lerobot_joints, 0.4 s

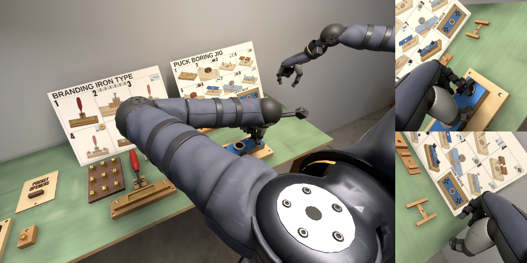R joints 84 74 -84 106 84 -55 8, 539 -329 1029, -1 0 -100, 90 43 -1, 24, tips 15 20 124, 15 74 125, 6 44 74, -10 40 66, -22 39 59. L joints 89 19 -104 125 43 -74 88, 403 -42 959, 0 0 -100, -88 48 0, 26, tips 15 -18 124, 14 -74 125, 7 -43 74, -10 -41 66, -21 -39 60. Torso joints 727. Base. Camera 46 340 1454, 68 -30 -67, -48 -87 -9
{"right_j1.pos": 84.1, "right_j2.pos": 74.0, "right_j3.pos": -83.5, "right_j4.pos": 106.1, "right_j5.pos": 84.4, "right_j6.pos": -54.9, "right_j7.pos": 7.7, "right_grip.pos": 25, "right_thumb_x.pos": 14.5, "right_thumb_y.pos": 19.8, "right_thumb_z.pos": 124.4, "right_index_x.pos": 15.1, "right_index_y.pos": 73.7, "right_index_z.pos": 125.1, "right_middle_x.pos": 6.1, "right_middle_y.pos": 43.5, "right_middle_z.pos": 74.1, "right_ring_x.pos": -9.8, "right_ring_y.pos": 40.0, "right_ring_z.pos": 66.0, "right_little_x.pos": -21.5, "right_little_y.pos": 38.9, "right_little_z.pos": 59.2, "left_j1.pos": 89.4, "left_j2.pos": 19.1, "left_j3.pos": -104.3, "left_j4.pos": 125.2, "left_j5.pos": 43.5, "left_j6.pos": -74.0, "left_j7.pos": 87.6, "left_grip.pos": 27, "left_thumb_x.pos": 15.1, "left_thumb_y.pos": -18.1, "left_thumb_z.pos": 124.3, "left_index_x.pos": 13.9, "left_index_y.pos": -74.1, "left_index_z.pos": 125.1, "left_middle_x.pos": 6.5, "left_middle_y.pos": -43.4, "left_middle_z.pos": 73.8, "left_ring_x.pos": -9.6, "left_ring_y.pos": -40.5, "left_ring_z.pos": 66.0, "left_little_x.pos": -21.0, "left_little_y.pos": -38.7, "left_little_z.pos": 60.0, "t1.pos": 727.4, "forward.pos": 0.0, "left.pos": 0.0, "turn_left.pos": 0.0}

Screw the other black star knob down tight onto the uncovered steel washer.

{"right_j1.pos": 84.1, "right_j2.pos": 74.1, "right_j3.pos": -83.5, "right_j4.pos": 106.0, "right_j5.pos": 84.6, "right_j6.pos": -54.9, "right_j7.pos": 7.5, "right_grip.pos": 25, "right_thumb_x.pos": 14.4, "right_thumb_y.pos": 19.4, "right_thumb_z.pos": 124.1, "right_index_x.pos": 15.4, "right_index_y.pos": 74.1, "right_index_z.pos": 125.1, "right_middle_x.pos": 6.0, "right_middle_y.pos": 43.7, "right_middle_z.pos": 74.3, "right_ring_x.pos": -9.8, "right_ring_y.pos": 40.0, "right_ring_z.pos": 66.2, "right_little_x.pos": -20.7, "right_little_y.pos": 39.6, "right_little_z.pos": 59.3, "left_j1.pos": 89.1, "left_j2.pos": 17.3, "left_j3.pos": -104.0, "left_j4.pos": 123.8, "left_j5.pos": 43.7, "left_j6.pos": -74.4, "left_j7.pos": 87.8, "left_grip.pos": 18, "left_thumb_x.pos": 15.1, "left_thumb_y.pos": -25.8, "left_thumb_z.pos": 124.3, "left_index_x.pos": 15.2, "left_index_y.pos": -73.6, "left_index_z.pos": 125.7, "left_middle_x.pos": 6.5, "left_middle_y.pos": -43.4, "left_middle_z.pos": 73.9, "left_ring_x.pos": -9.6, "left_ring_y.pos": -40.6, "left_ring_z.pos": 66.0, "left_little_x.pos": -20.8, "left_little_y.pos": -38.6, "left_little_z.pos": 60.0, "t1.pos": 727.4, "forward.pos": -0.1, "left.pos": 0.0, "turn_left.pos": 0.0}
